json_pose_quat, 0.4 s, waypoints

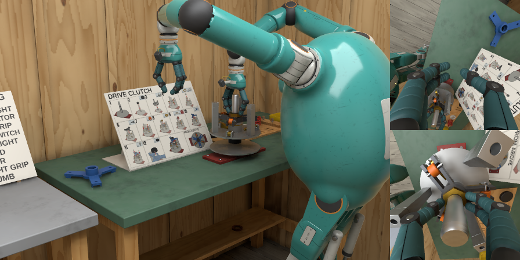R 399 -12 179, 0 -1 -100, 99 -16 0, 38, tips 0 -28 145, 12 27 146, -12 27 147. L 401 348 314, 1 0 -100, 97 24 1, 19, tips 0 19 145, 12 -17 147, -12 -17 147. Base. Camera -709 1471 604, 64 -72 -26, -75 -66 -1
{"right": {"position": [0.399, -0.012, 0.179], "rotation": [0.004, 0.763, 0.647, -0.004], "gripper": 0.038, "thumb": [0.000, -0.028, 0.145], "index": [0.012, 0.027, 0.146], "middle": [-0.012, 0.027, 0.147]}, "left": {"position": [0.401, 0.348, 0.314], "rotation": [0.005, 0.617, 0.787, 0.001], "gripper": 0.019, "thumb": [0.000, 0.019, 0.145], "index": [0.012, -0.017, 0.147], "middle": [-0.012, -0.017, 0.147]}, "base": [0.000, 0.000, 0.000]}

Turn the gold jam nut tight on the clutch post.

{"right": {"position": [0.399, -0.009, 0.178], "rotation": [0.003, 0.963, 0.268, 0.000], "gripper": 0.023, "thumb": [0.000, -0.013, 0.141], "index": [0.012, 0.018, 0.144], "middle": [-0.012, 0.017, 0.144]}, "left": {"position": [0.401, 0.349, 0.314], "middle": [-0.012, -0.018, 0.147]}}
